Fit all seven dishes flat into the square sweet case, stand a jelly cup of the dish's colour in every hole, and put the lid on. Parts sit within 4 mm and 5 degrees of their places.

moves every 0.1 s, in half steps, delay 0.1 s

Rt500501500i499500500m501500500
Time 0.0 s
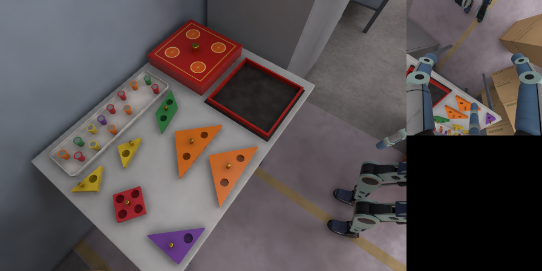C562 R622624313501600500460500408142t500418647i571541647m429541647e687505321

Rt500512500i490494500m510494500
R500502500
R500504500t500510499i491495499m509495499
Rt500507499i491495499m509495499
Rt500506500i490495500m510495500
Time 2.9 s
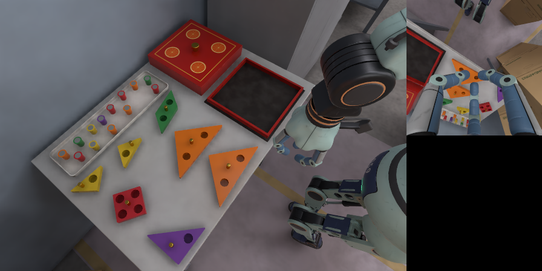C562 R549625307501600500446500416019t500482646i515509646m485509646e614505305

B535532485
B533530486
B531527488
B528524490
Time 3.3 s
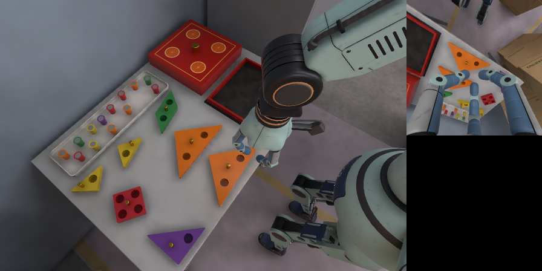C562 R528625307501600500442500418020t500481647i515509646m484509646e593505303

B524522491
B520518492
B515514493
B511511495
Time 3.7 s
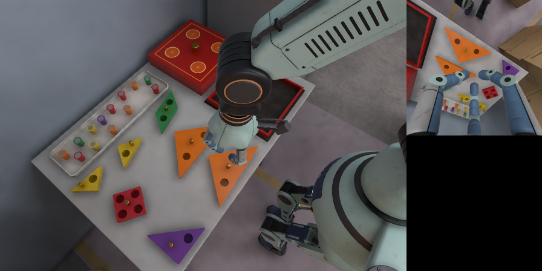C562 R514625308501600500440500420020t500481647i515509646m484509646e579505302

B507507497
hold
hold
hold
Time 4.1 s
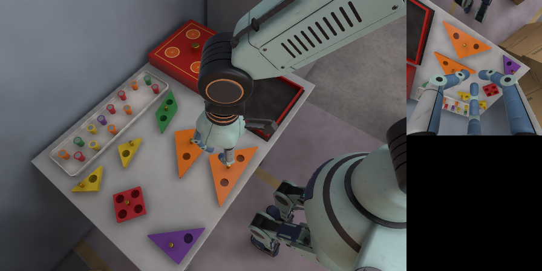C562 R509625309501600500439500421020t500481647i515509646m484509646e574505301

R496514509500502500500
R485532521500504500500
R474554538500510500500
R468572551500518500500
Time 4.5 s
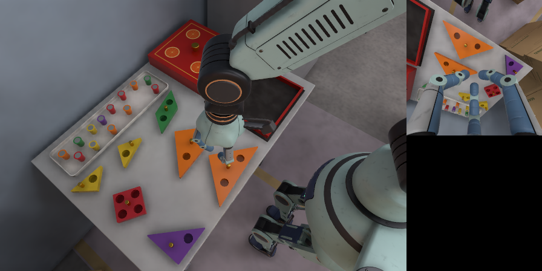C562 R509628311501600500438500422020t500481647i515509646m484509646e571506302

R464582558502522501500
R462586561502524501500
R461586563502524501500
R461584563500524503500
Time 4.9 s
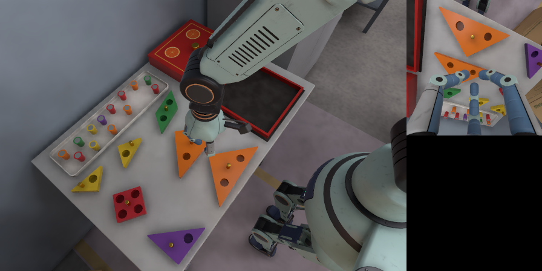C562 R501645323501600499427500432021t500481647i515509646m484509646e553515309

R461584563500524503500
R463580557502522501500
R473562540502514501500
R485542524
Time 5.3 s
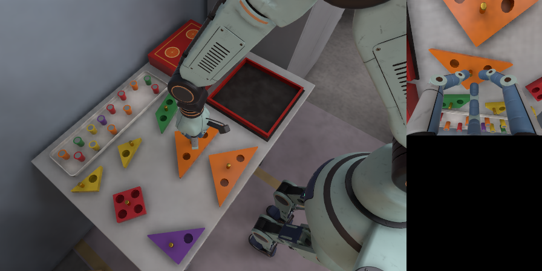C562 R493663336501600499416500446021t500481647i515509646m484509646e538529319

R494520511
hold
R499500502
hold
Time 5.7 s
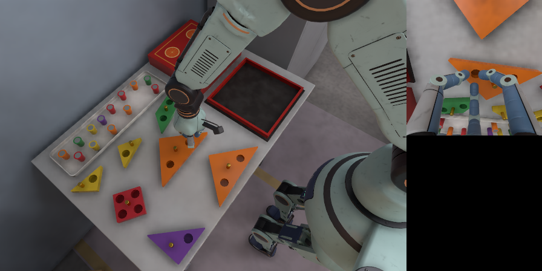C562 R491669339500600499415500447021t500481647i515509646m484509646e535533322

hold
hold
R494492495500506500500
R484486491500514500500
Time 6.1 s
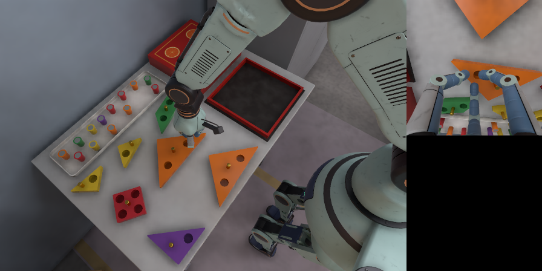C562 R491669339500600500415500447021t500481647i515509646m484509646e535533322

R472486484500530500500
R461490479500546500500
R455498477500556500500
R457504478499554502500
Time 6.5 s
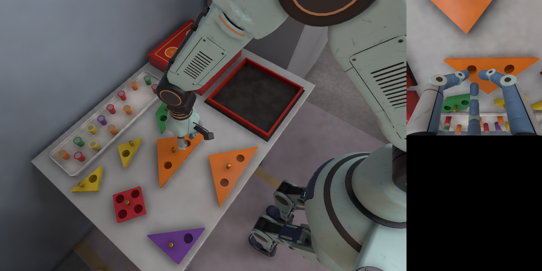C562 R485666336500600500406500467021t500481647i515509646m484509646e534533319

R467510483499538502500
R481514489500520500500
R492510494500508500500
hold
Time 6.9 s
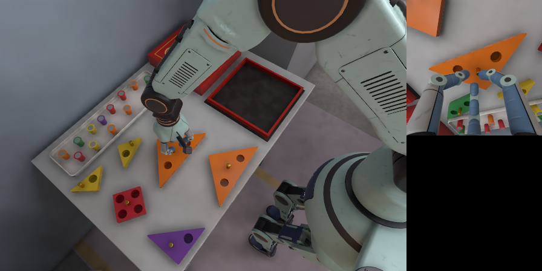C562 R478668332500600500400500496021t500481647i515509646m484509646e530537318

hold
hold
hold
R495502496
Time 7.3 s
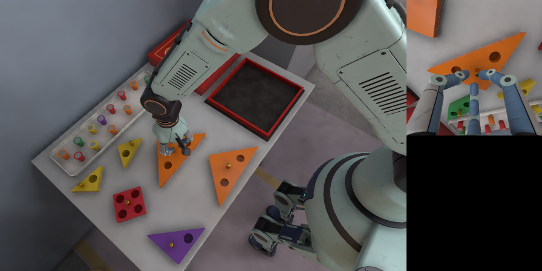C562 R478668332500600500400500497021t500481647i515509646m484509646e529537318

R491504496
R492510497
R497518498
R498528499
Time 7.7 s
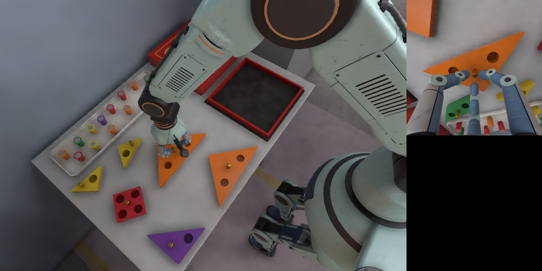C562 R476670331500600500400500497021t500481647i515509646m484509646e528538317

R498532499t500505500i497498501m503498501
R500524500
R500514500t500505500i496498500m504498500
Rt500505500i495497500m505497500
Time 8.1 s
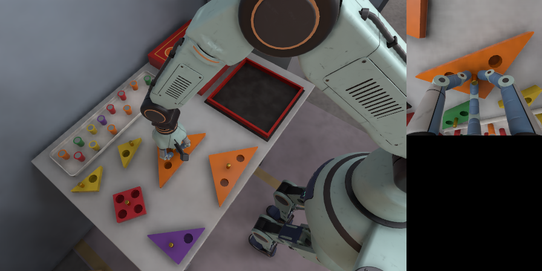C562 R476675331500600500400500497014t500486647i513508647m486508647e526542318

Rt500503499i495497498m505497498
R500504500t500508496i490494494m510494494
R500502500t500512493i484491490m516491490
R500488500
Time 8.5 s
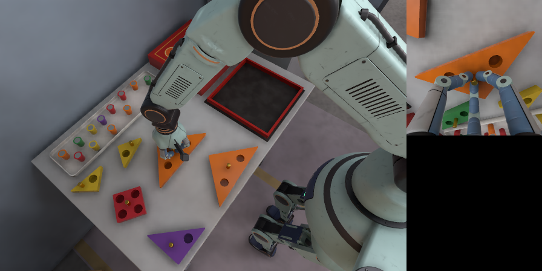C562 R476676331500600500400500497007t500489646i510506646m490506646e526542318

R503470502500502500500
R524452515500510500500
R546444532500520500500
R564456548500540500500
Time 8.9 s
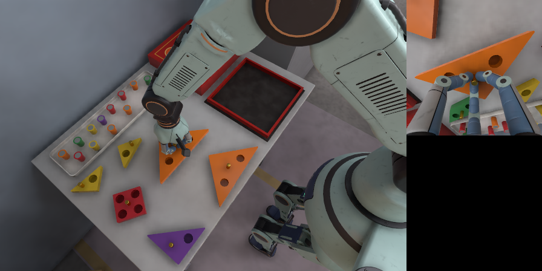C562 R480668334500600500400500502007t500489646i510506646m490506646e529538318

R574476555498558499500
R579490558498566499500
R582496558498568499500
R582500558500568500500
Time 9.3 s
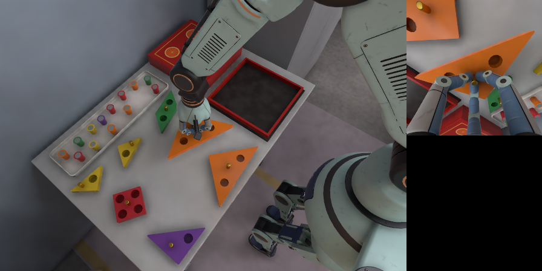C562 R496664345500600499410500544007t500489646i510506646m490506646e539530323

R579500558501566498500
R582500558500568497500
R582500558501566498500
R582500558501566498500
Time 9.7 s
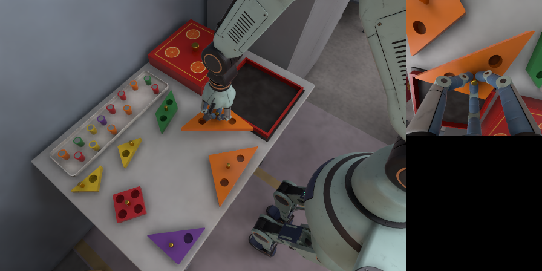C562 R513664358500600499443501582007t500489646i510506646m490506646e547526330

R579502558500566500500
R577508557500562500500
R574514552500552497500
R554518538500532497500
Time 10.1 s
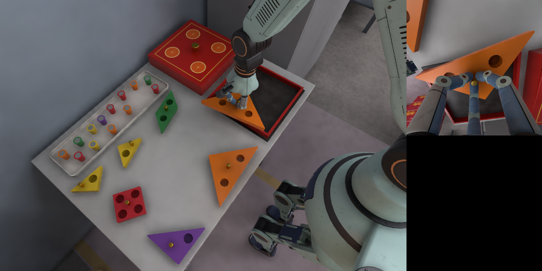C562 R531665370499600499488501599007t500489646i510506646m490506646e555525337

R529518521501514498500
R511510508
R503502502
hold
